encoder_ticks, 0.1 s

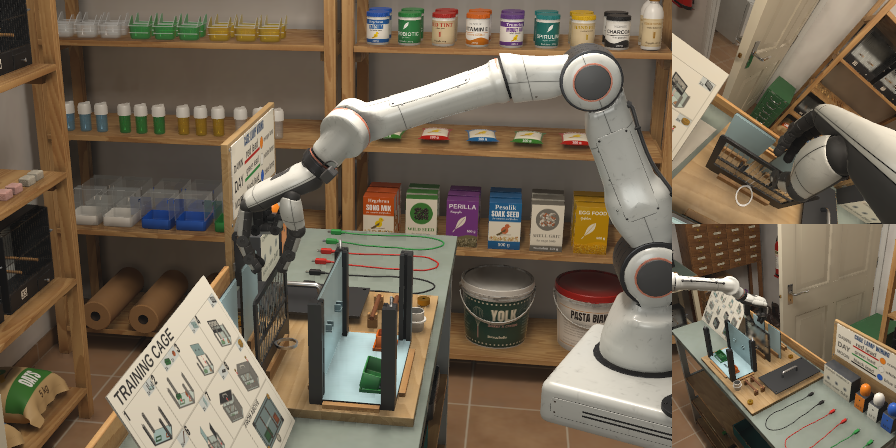R joints -24 15 94 -12 36 -4, 673 293 227, 4 2 -100, 93 37 5, 23, tips 21 44 176, 34 88 178, 9 88 178, -14 57 93, -30 55 85. Torso joints 516. Base. Camera -323 1701 889, 49 -81 -32, -86 -52 -1
1773,2221,3115,1906,2461,1997,23,21,44,176,34,88,178,9,88,178,-14,57,93,-30,55,85,516,0,0,2048

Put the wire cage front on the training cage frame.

1770,2219,3131,1896,2437,2023,23,21,44,176,34,88,178,9,88,178,-14,57,93,-30,55,84,516,0,0,2048
